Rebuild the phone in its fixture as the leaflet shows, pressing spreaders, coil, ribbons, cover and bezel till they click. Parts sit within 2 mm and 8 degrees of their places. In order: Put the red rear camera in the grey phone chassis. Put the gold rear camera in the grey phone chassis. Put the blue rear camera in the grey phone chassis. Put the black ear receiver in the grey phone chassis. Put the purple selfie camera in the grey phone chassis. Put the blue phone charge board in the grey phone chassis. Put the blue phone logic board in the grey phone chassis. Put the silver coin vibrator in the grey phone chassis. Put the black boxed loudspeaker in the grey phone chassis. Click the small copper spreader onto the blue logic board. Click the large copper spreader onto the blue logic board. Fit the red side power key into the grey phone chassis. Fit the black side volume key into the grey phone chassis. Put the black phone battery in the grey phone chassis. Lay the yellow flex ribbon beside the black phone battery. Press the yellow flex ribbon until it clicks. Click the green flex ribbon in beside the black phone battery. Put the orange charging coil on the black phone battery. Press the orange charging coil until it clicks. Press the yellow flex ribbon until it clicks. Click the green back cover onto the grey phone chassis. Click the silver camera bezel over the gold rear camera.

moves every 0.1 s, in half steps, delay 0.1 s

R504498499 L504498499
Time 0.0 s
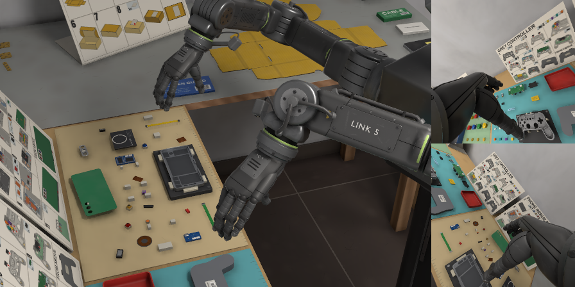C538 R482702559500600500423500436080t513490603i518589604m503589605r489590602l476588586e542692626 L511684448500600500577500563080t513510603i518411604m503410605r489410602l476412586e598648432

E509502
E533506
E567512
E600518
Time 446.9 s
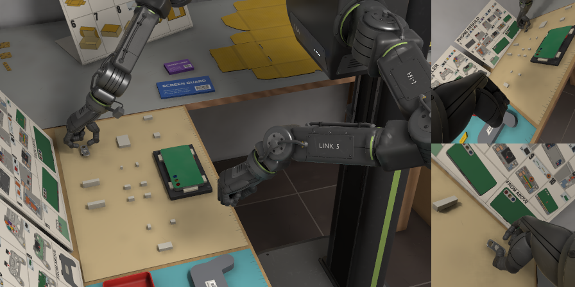C538 R415764593500600500405500469010t514523590i514556591m505536562r492534555l482533550e475679652 L509737512500600500600500491000t518463567i514459605m505463563r491467556l481468550e594665476

hold
hold
hold
hold
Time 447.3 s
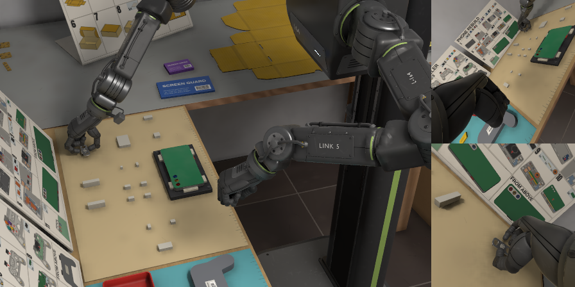C538 R415767593500600500405500469010t514523590i514556591m505536562r492534555l482533550e475681651 L509737512500600500600500491000t518463567i514459605m505463563r491467556l481468550e594665476

Rt500505500i500495500
hold
Ri500495500
Rt501500500i500497500
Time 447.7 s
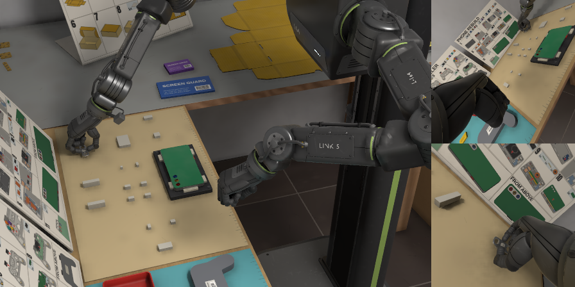C538 R415767593500600500405500469005t514527591i515552592m505536562r492534555l482533550e475681651 L509737512500600500600500491000t518463567i514459605m505463563r491467556l481468550e594665476

Rt500499499i500498499m500500499r500500499
Rm500500498r500500498l500500498
R503496503t500502499i500497499m500500498
R504488501i500498499m500500498r500500498
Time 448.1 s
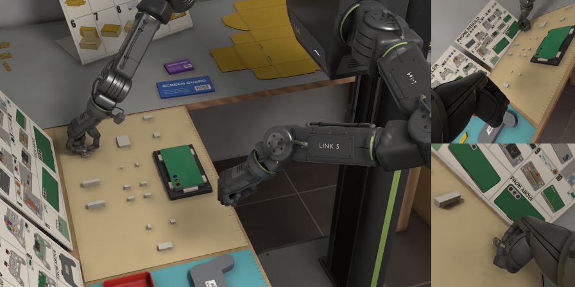C538 R415767593500600500405500469005t514525590i515551592m506536561r492534554l482533548e475681651 L509737512500600500600500491000t518463567i514459605m505463563r491467556l481468550e594665476

R504482501m500500498l501501499
R503478503r500500498
R501482503
R501488503l500500499
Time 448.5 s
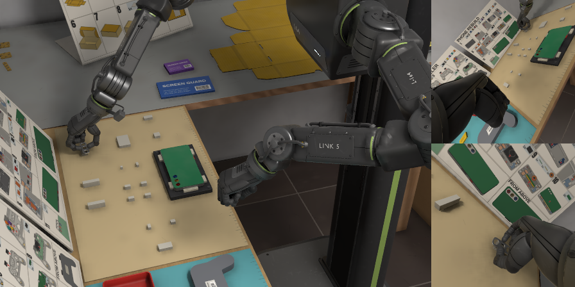C538 R416764593499600500405500469005t514526591i515551592m506536559r492534552l482534547e475679653 L509737512500600500600500491000t518463567i514459605m505463563r491467556l481468550e594665476

hold
hold
hold
R506482500
R517470493
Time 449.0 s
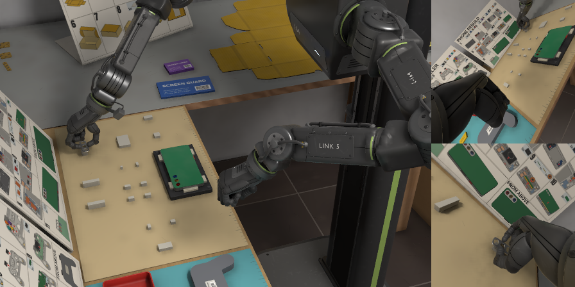C538 R416763593500600500405500469005t514526591i515551592m506536559r492534551l482534547e475678653 L509737512500600500600500491000t518463567i514459605m505463563r491467556l481468550e594665476

R546468474500502500500e495474503
R581480456500504500500e497482497
R609490440500506500500e498490485
R625498434500506500500e500502475
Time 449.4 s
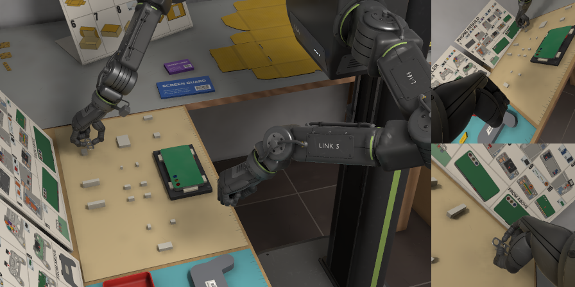C538 R424759588499600500405499470005t514526591i515551591m506536559r492534551l482534547e474675653 L509737512500600500600500491000t518463567i514459605m505463563r491467556l481468550e594665476

R630500432498508499500e502510467
R632500432499508497500e503514457
R633500429501508498500e506514441
R631500428501508498500
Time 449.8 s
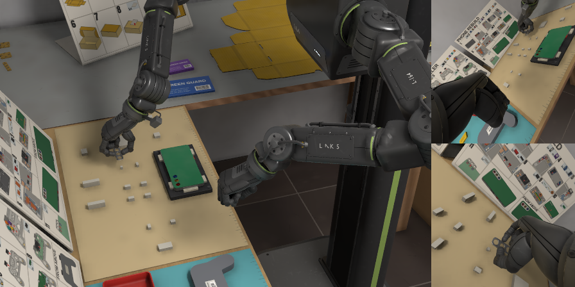C538 R445759577499600500403499475005t514526591i515551591m506536559r492534551l482534547e474676647 L509737512500600500600500491000t518463567i514459605m505463563r491467556l481468550e593665476

R631498428500508500500
R629496429500508500500
R618496438500506500500e519520424
R600500449500506500500
